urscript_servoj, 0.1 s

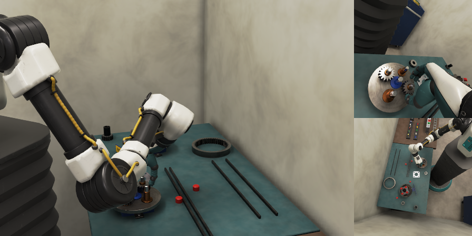R joints 1 30 112 69 -97 -67, 349 -245 917, 1 2 -100, 4 100 2, 44, tips 15 17 124, 23 76 126, 6 77 125, -10 41 60, -22 40 54. Torso joints 459. Base. Camera -608 -856 1491, 84 44 -33, 46 -89 -1
servoj([0.0221, 0.5283, 1.9552, 1.2128, -1.7014, -1.1730])
rq_move(137)
set_thumb([0.015, 0.017, 0.124])
set_index([0.023, 0.076, 0.126])
set_middle([0.006, 0.077, 0.125])
set_ring([-0.010, 0.041, 0.060])
set_little([-0.022, 0.040, 0.054])
set_torso([0.459])
set_base([0.000, 0.000, 0.0000])

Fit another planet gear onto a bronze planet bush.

servoj([0.0360, 0.5788, 2.0118, 1.2717, -1.7107, -1.1027])
rq_move(136)
set_ring([-0.010, 0.041, 0.063])
set_little([-0.022, 0.040, 0.057])
set_base([0.000, 0.000, -0.0002])
